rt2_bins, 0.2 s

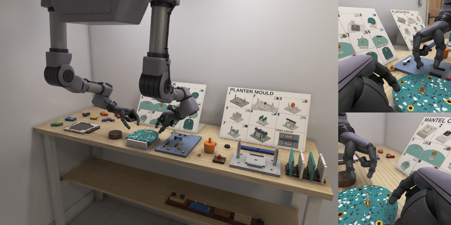R 319 -72 80, -22 47 -85, 76 63 15, 20, tips 15 22 125, 23 71 126, 5 44 74, -11 40 66, -27 38 59. L 314 83 75, -19 -56 -81, -80 56 -21, 21, tips 15 -22 124, 23 -71 125, 5 -43 74, -11 -40 66, -27 -38 59. Base. Camera -721 -574 511, 88 38 -28, 40 -91 2

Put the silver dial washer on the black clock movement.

0 128 125 139 128 128 128 202 128 128 128 128 128 128 128 128 128 128 128 128 128 128 128 128 132 138 128 128 128 201 128 128 128 128 128 128 128 128 128 128 128 128 128 128 128 128 128 128
